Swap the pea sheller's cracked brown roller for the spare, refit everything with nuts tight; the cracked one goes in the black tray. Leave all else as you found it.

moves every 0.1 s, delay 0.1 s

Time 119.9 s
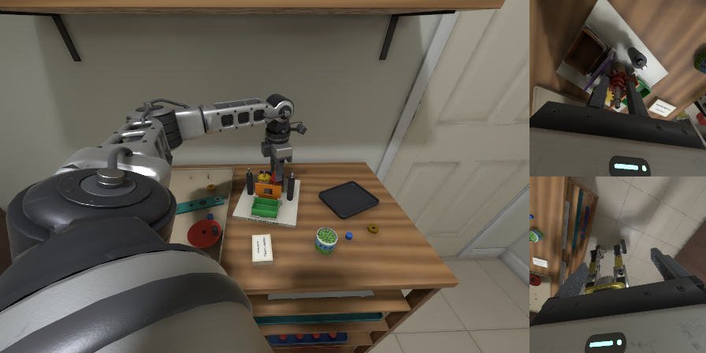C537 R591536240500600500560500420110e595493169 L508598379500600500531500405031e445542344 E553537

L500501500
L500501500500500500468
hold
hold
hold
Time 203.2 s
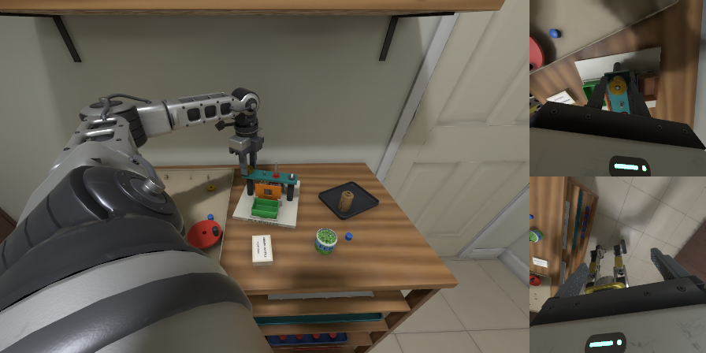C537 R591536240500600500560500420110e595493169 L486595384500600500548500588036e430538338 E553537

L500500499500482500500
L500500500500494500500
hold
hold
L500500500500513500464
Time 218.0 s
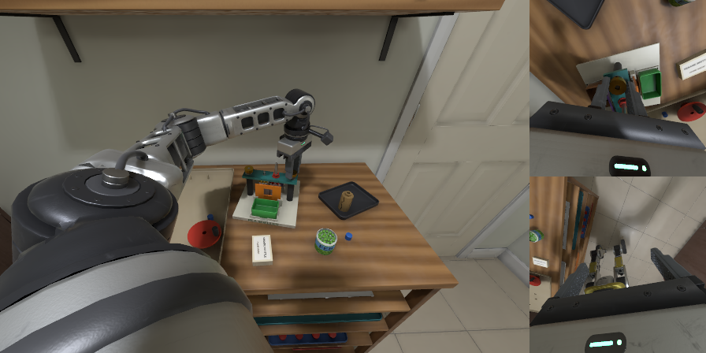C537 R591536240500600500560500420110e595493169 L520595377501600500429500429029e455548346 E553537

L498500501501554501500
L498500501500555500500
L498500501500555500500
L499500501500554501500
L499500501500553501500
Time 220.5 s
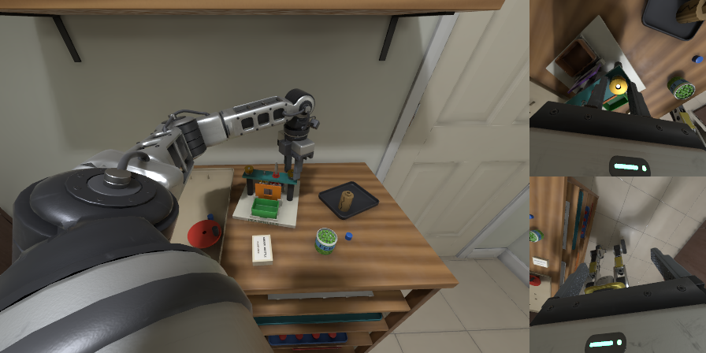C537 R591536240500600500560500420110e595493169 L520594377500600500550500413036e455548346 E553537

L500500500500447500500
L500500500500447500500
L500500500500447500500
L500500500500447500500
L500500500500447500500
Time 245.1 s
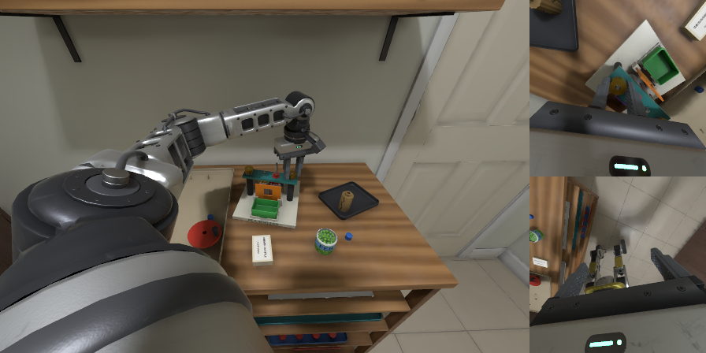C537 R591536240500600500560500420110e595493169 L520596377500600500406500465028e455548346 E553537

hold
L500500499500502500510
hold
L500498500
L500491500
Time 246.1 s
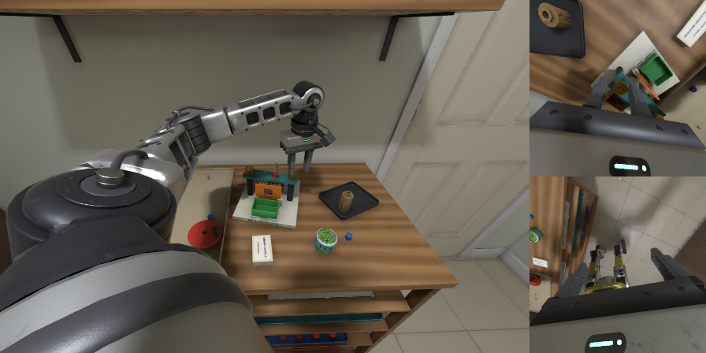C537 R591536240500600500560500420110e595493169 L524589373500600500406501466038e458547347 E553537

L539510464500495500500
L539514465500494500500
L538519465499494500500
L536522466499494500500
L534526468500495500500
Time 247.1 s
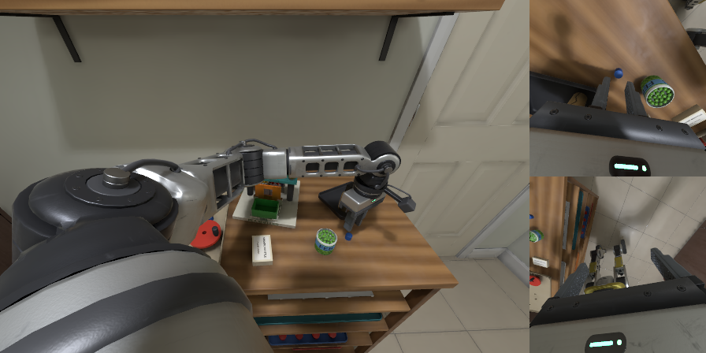C537 R590536240500600500560500420110e595493169 L560614340499600500414499448027e488561340 E553537

L500512500
L500507500
L500503500
hold
hold
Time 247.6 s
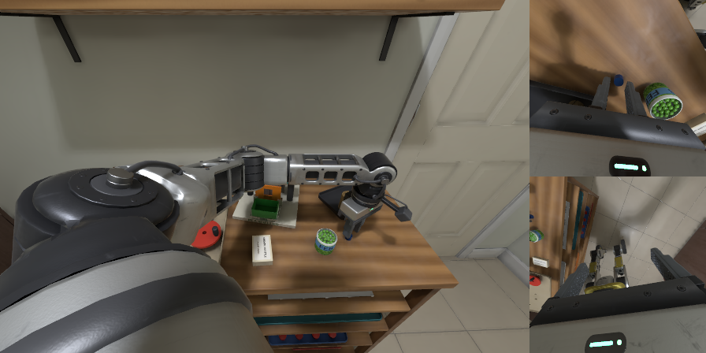C537 R591536240500600500560500420110e595493169 L560619340500600500414500448027e488564339 E553537

L500506499
L500512498
L500512499
L500508500
L500505500
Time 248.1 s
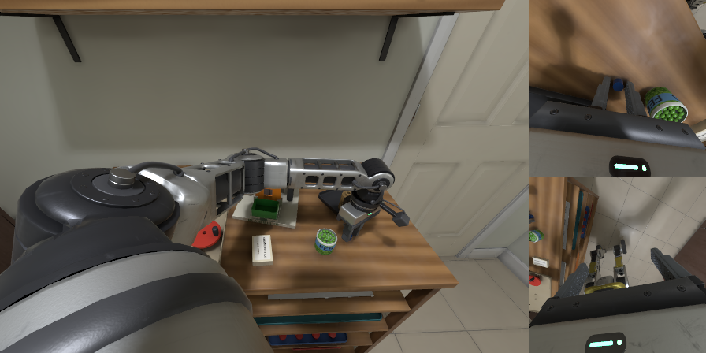C537 R591536240500600500560500420110e595493169 L560623340500600500414499448027e488565338 E553537

L500503500
hold
hold
L500500500500500499473
hold
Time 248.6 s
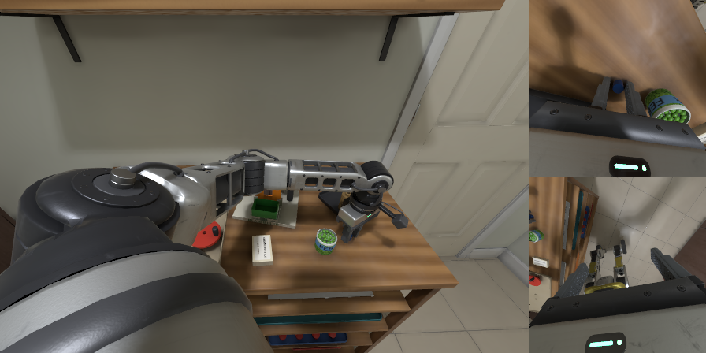C537 R591536240500600500560500420110e595493169 L560624340500600500414499448027e488566338 E553537

hold
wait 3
L500499500
L500496500
L500492500
L499486501
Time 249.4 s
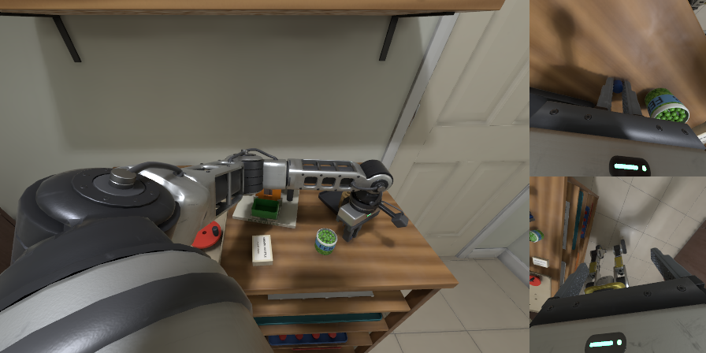C537 R591536240500600500560500420110e595493169 L560623340500600500414500449017e488565338 E553537

L494474504
L488462508500499500500
L481458513
L476459516500499501500
L472461518500498501500
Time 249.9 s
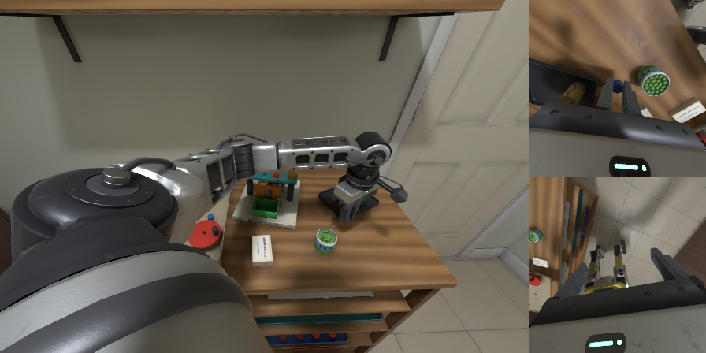C537 R591536240500600500560500420110e595493169 L554606344501600500415501448017e483559343 E553537

L471462519
L469464521499499500500
L468465522499498501500
L467467522500498501500e474478505
L466469523
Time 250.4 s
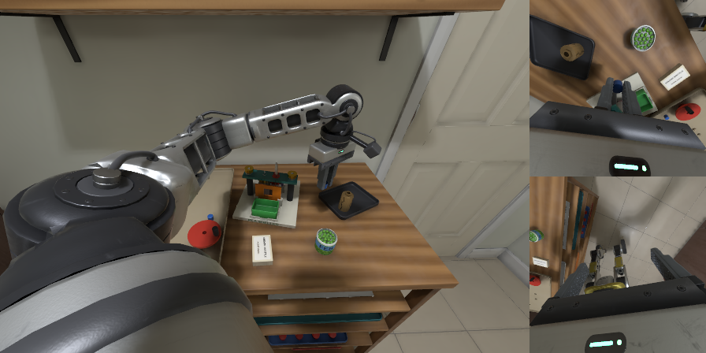C537 R591536240500600500560500420110e595493169 L537585355500600500417500445017e469549347 E553537

L464472524500499500500
L463474525500498500500
L461478526500498500500
L460484527500498500500
L459495528
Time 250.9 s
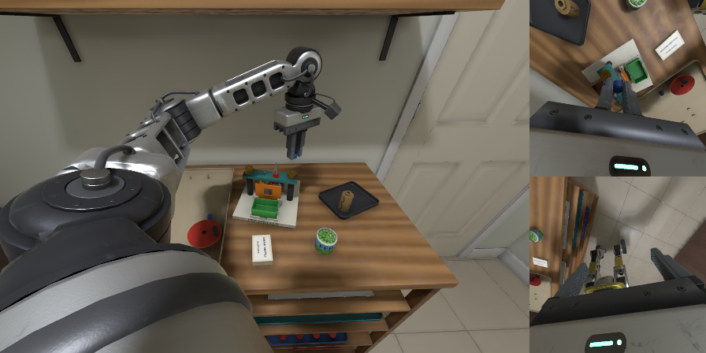C537 R591536240500600500560500420110e595493169 L519572367500600500418500443017e453540347 E553537

L460507527500499501500
L468524522500498501500
L477537516
L487540509500499500500
L494537504
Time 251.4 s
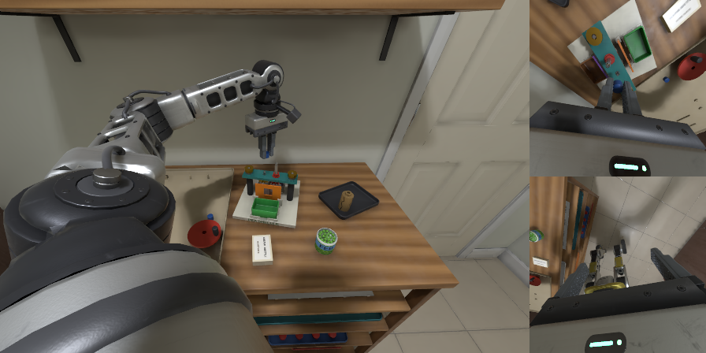C537 R591536240500600500560500420110e595493169 L500579380500600500420499441017e440539343 E553537

L498527501
L500516500
L501508499
L501505499
hold
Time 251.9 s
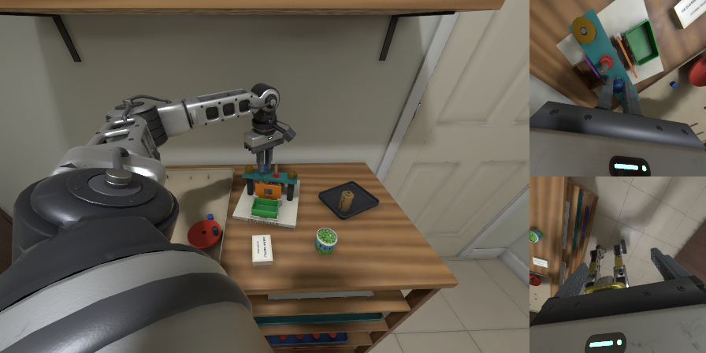C537 R591536240500600500560500420110e595493169 L499592381500600500420500440017e438540342 E553537

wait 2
L500501500
L500503500
L500505500
L500506500
L500506499
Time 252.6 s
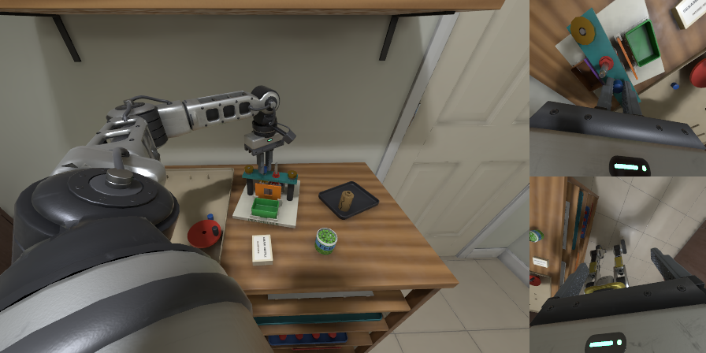C537 R591536240500600500560500420110e595493169 L499594381500600500420500440017e438540342 E553537

L500506499
L500505500
L500503500500499500500
hold
L500502500500500500500
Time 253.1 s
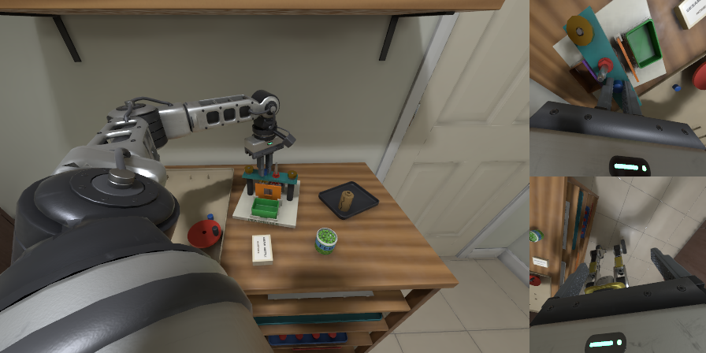C537 R591536240500600500560500420110e595493169 L499596381500600500420500440017e438541342 E553537

hold
L500503500
L500505500
L500507500
L500510500
L500512500
L500514500
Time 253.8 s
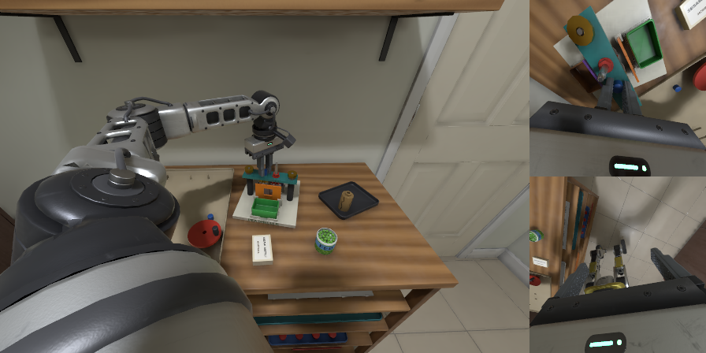C537 R591536240500600500560500420110e595493170 L499596381501600501420501440017e438541342 E553537

L500515500
hold
hold
L500510499
L500506499
L500502499
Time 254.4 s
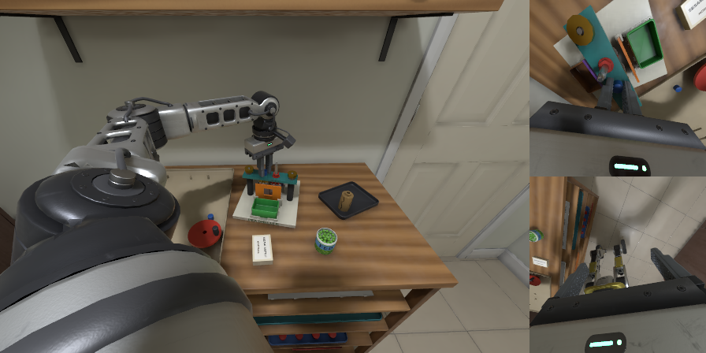C537 R591536240500600500560500420110e595493170 L499597382501600501420501440017e438541343 E553537

L500500499
L500499499
hold
hold
L500499499500500500510
hold
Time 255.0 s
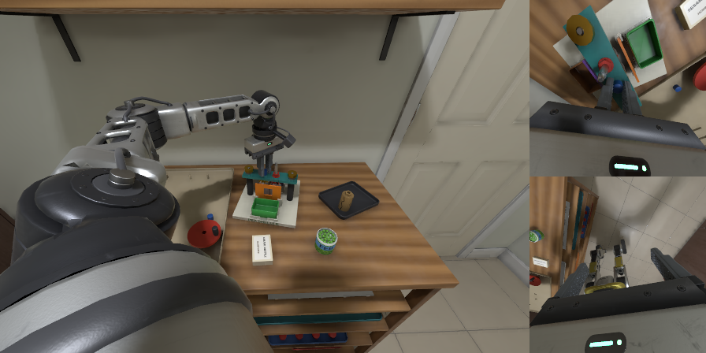C537 R591536240500600500560500420110e595493169 L499596381500600500420500440017e438541342 E553537

hold
hold
L500500501
L500497501
L500494500
L500489500
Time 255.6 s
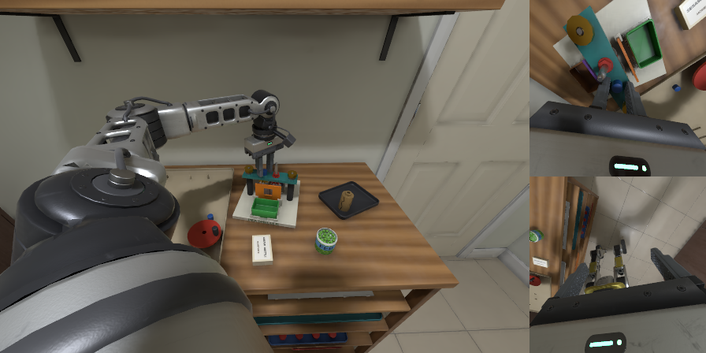C537 R591536240500600500560500420110e595493169 L499596381500600500420500440027e438541342 E553537

L499481499
L496468495500497500500
L489462488500494500500
L478468477500492500500
L469480468499490500540
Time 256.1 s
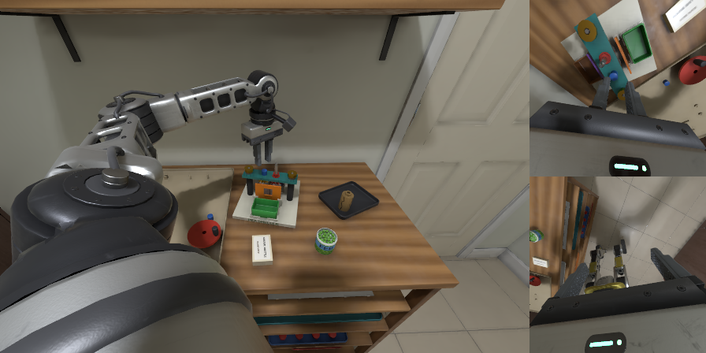C537 R591536240500600500560500420110e595493169 L497585379501600500422501437027e435538341 E553537

L464495463499488501540
L463508461500488500540
L464516461499488500540e461474462
L465520462499488500537e468479462
L466524464499489500500
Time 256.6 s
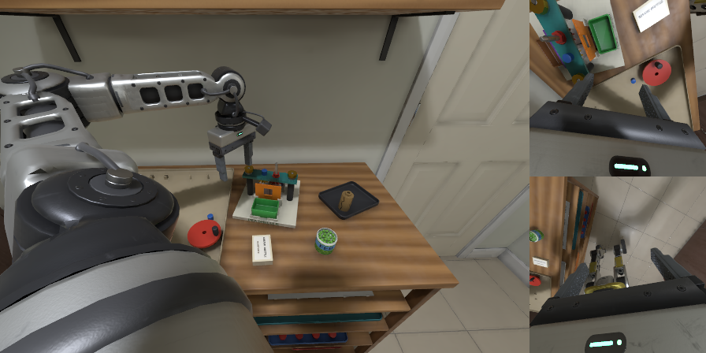C537 R591536240500600500560500420110e595493169 L478581359500600501438500421096e414524325 E553537

L467527465499489500500
L469527467500488500500
L473527471500489500500
L480524479500492500500e492493481
L487520487499495500500
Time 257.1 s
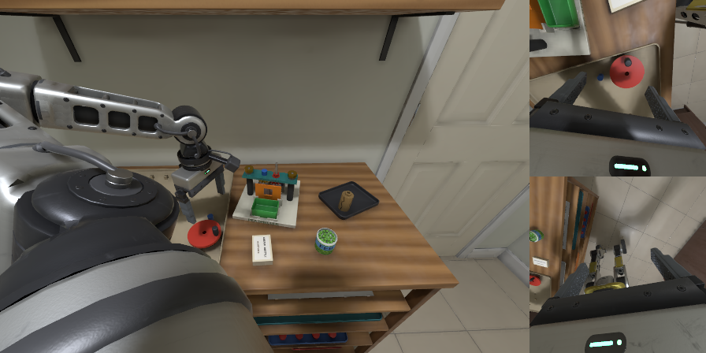C537 R591536240500600500560500420110e595493169 L462594342500600501455501411104e403514306 E553537

L494518494
L498516498500499501500
L500511500
L500506501500500500500
L500503501
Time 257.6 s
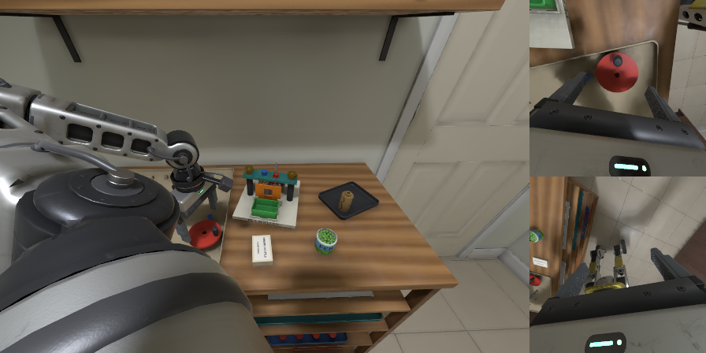C537 R591536240500600500560500420110e595493169 L458605337500600500461500408104e403514305 E553537

hold
hold
L500507500
L500516500
L500522501
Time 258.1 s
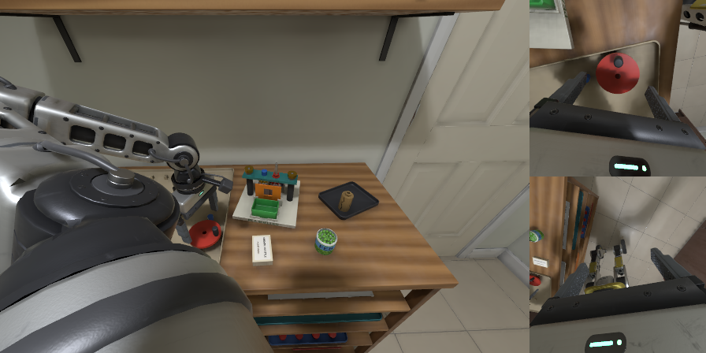C537 R591536240500600500560500420110e595493169 L458606337500600500461500408104e404514306 E553537

L500524500
L500519500
L500512500
L500506500
L500503500
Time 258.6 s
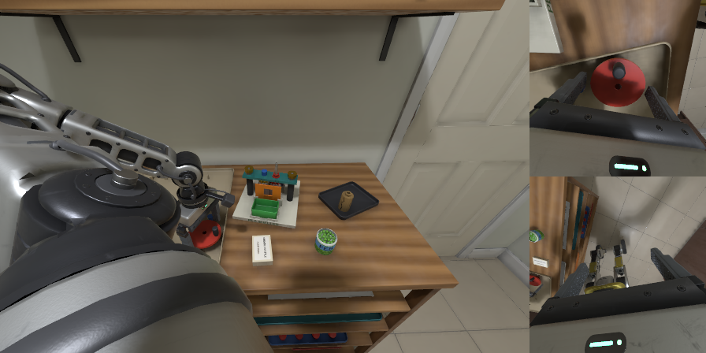C537 R591536240500600500560500420110e595493169 L458617337500600500461500408104e406517313 E553537

hold
hold
L500500500500500500460
L500500500500500500460
L500500500500500500460
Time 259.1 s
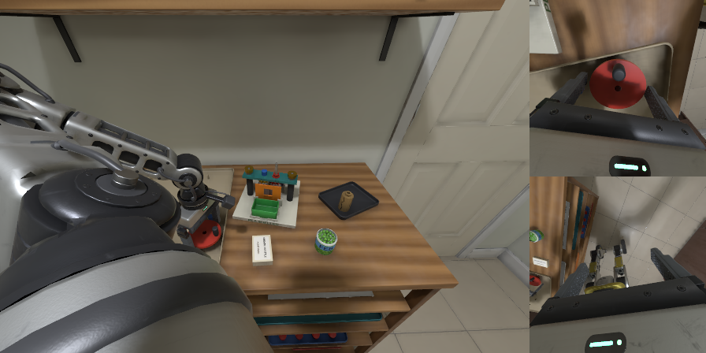C537 R591536240500600500560500420110e595493169 L458618337500600500461500408087e406517313 E553537

L500500500500500500490
L500500500500500500490
L500500500500500500490
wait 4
L500499500
L500496500
L500488500e496500492
L501479501
L505468504
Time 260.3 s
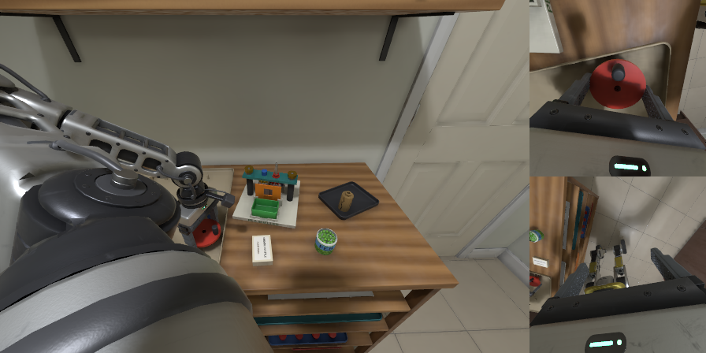C537 R591536240500600500560500420110e595493169 L457616337500600500461500408087e406517311 E553537

L510461509
L519460516
L526463521500499500500
L530467524
L532470526e516519530
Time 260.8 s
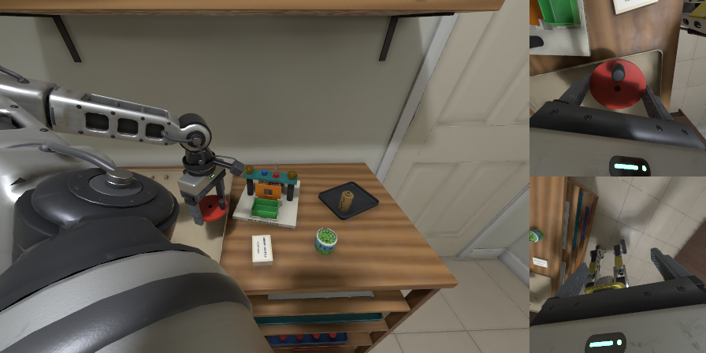C537 R591536240500600500560500420110e595493169 L465596343500600500462500408087e405517311 E553537

L533473528500499500500
L535475529
L536477529
L536479530
L537481531
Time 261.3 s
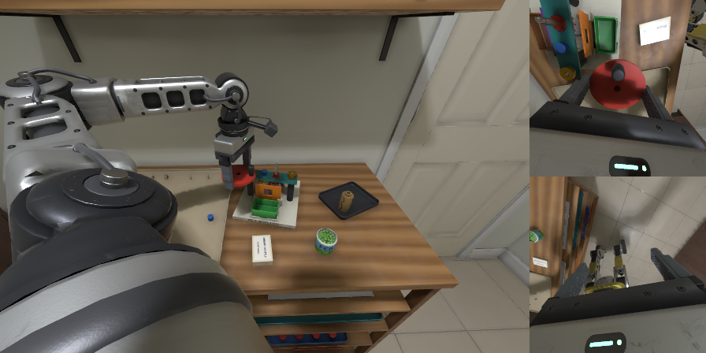C537 R591536240500600500560500420110e595493169 L484581359500600500463500407087e418527329 E553537

L537483531501499500500
L536487530
L533492528
L526499522
L518506515501499500500
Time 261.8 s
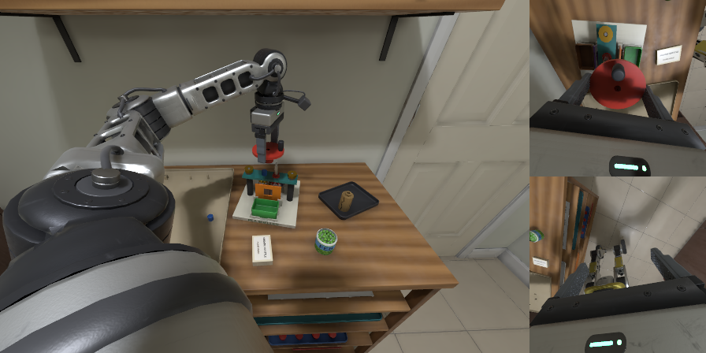C537 R591536240500600500560500420110e595493169 L503573375500600500464499407087e441538344 E553537

L509512508
L503515503
L500513500
L499508500
L500503500
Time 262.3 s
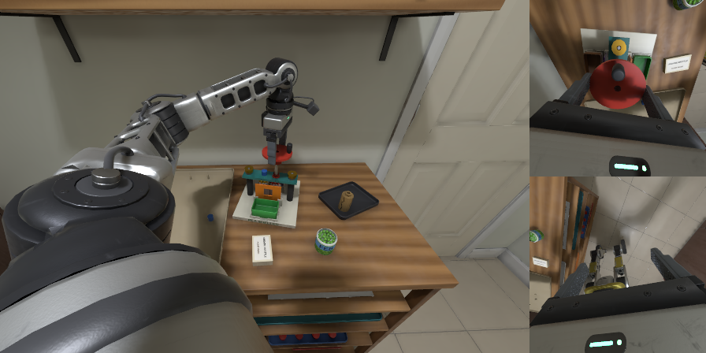C537 R591536240500600500560500420110e595493169 L508579379500600500464500407087e447541345 E553537

hold
hold
L500501500500501500500
L500504500
L500505501500501500500
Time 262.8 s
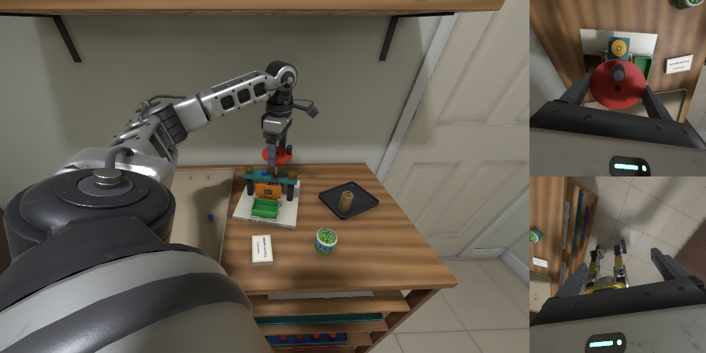C537 R591536240500600500560500420110e595493169 L508580379500600500464500407087e447541345 E553537

L500505501
L500505500
L500506499
L500506500
L500506500
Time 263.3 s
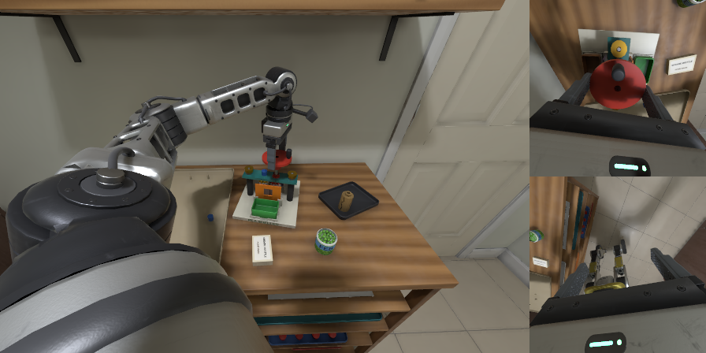C537 R591536240500600500560500420110e595493169 L508583379500600500463500407087e446542345 E553537

L500505500
L500505500
L500505500
L500505500
L500505500
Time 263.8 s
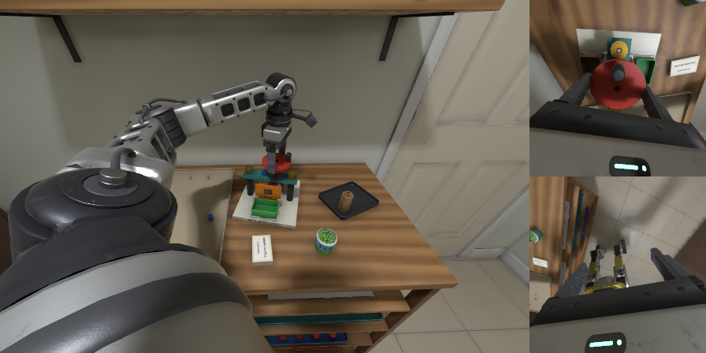C537 R591536240500600500560500420110e595493169 L508586379500600500463500407087e446543345 E553537

L500506500
L499506500
L499505500
L500505500
L501506500
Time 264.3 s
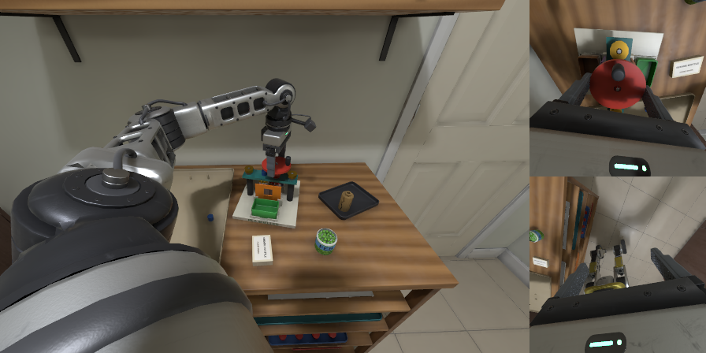C537 R591536240500600500560500420110e595493169 L508589379500600500463500407087e445543344 E553537

L500506500e499498500
L500505500e499497500
hold
hold
L500500500
hold
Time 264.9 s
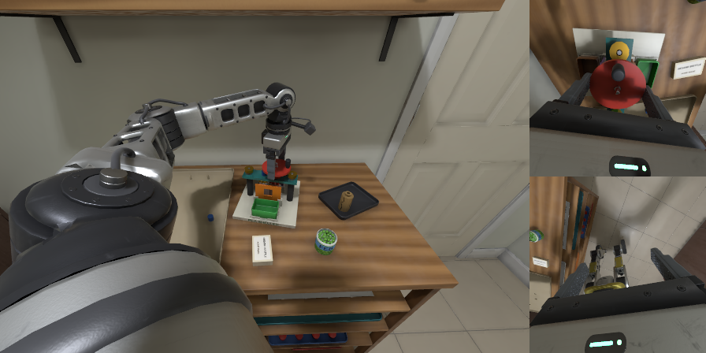C537 R591537240500600500560500420110e595493169 L508591379500600500463500407087e445543345 E553537

hold
hold
hold
L500500501500500500517
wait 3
L500497499
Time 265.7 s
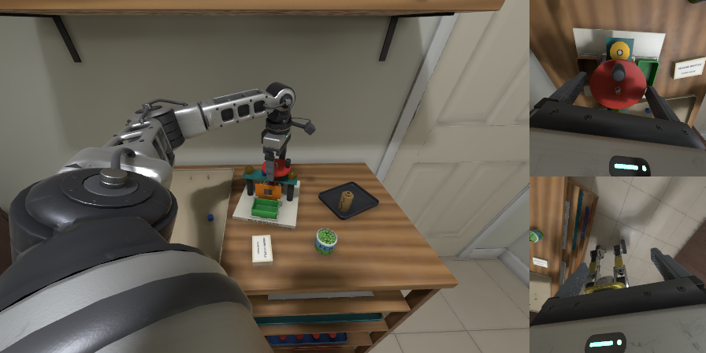C537 R591537240500600500560500420110e595493169 L508591379500600500463500407104e445543344 E553537

L500490499
L500480500
L500472500
L496472498
L487480494
